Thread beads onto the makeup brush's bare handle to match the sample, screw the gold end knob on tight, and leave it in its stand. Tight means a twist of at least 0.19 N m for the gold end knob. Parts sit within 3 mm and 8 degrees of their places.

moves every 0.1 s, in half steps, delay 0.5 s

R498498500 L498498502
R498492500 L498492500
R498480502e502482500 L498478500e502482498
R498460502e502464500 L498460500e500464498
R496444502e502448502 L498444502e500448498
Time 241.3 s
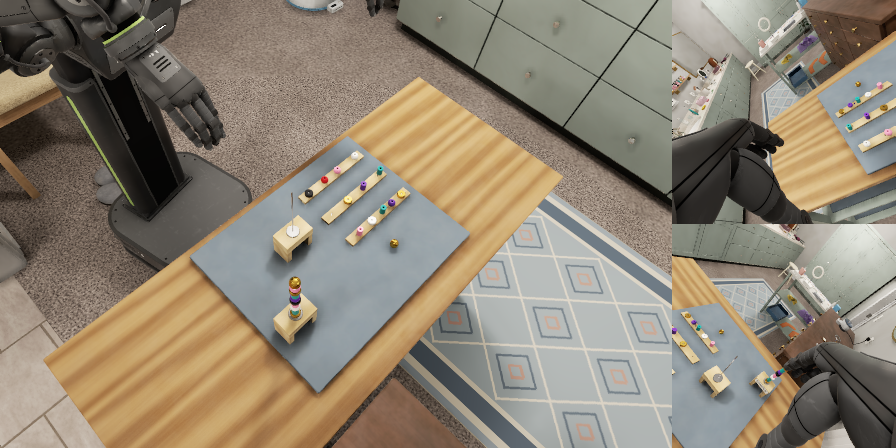C560 R457626362500600500585500448081t513490603i518589604m503590605r489590602l476588586e362594362 L519642461500600500415500552081t513510603i518411604m503410605r489410602l476412586e470595543

R496438502e502444502 L496438502e500444498
R496440502e502444502 L496440502e500444498
R498448500e502448500 L498448500e502446498
R498464500e502456496 L498464500e504454498
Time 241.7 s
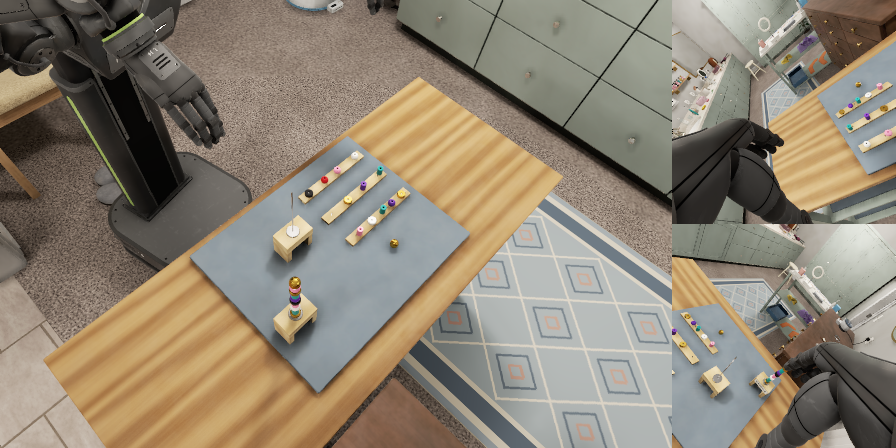C560 R457625362500600500585500448081t513490603i518589604m503590605r489590602l476588586e363593363 L519641461500600500415500552081t513510603i518411604m503410605r489410602l476412586e470595543

hold
hold
L498498502
hold
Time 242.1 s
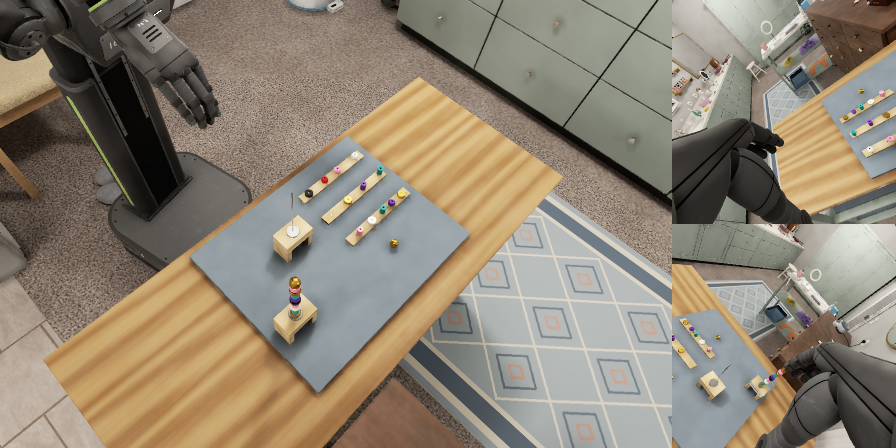C560 R457614362500600500585500448081t513490603i518589604m503590605r489590602l476588586e363584363 L518630461500600500415500552081t513510603i518411604m503410605r489410602l476412586e469586543

hold
hold
B502500497
B510500485
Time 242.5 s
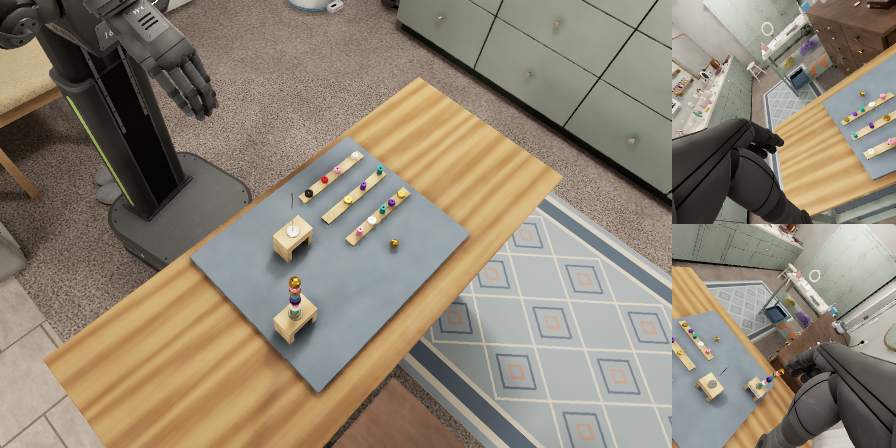C560 R457611362500600500585500448081t513490603i518589604m503590605r489590602l476588586e362579362 L518627461500600500415500552081t513510603i518411604m503410605r489410602l476412586e470580543

B522499468
B534499451
B542498439
B547498432
B548497430
B546497434
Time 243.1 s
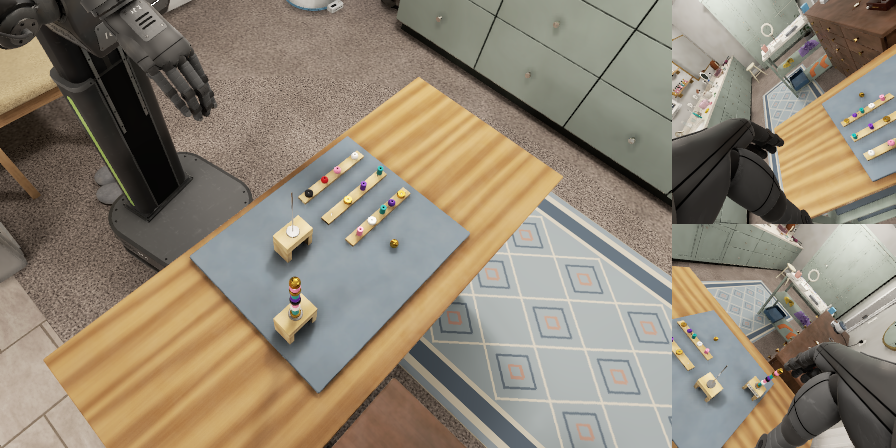C560 R456611361500600500584500446081t513490603i518589604m503590605r489590602l476588586e362579362 L519626459500600500416500554081t513510603i518411604m503410605r489410602l476412586e472580541

B539498444
B529499458
B516499475
hold
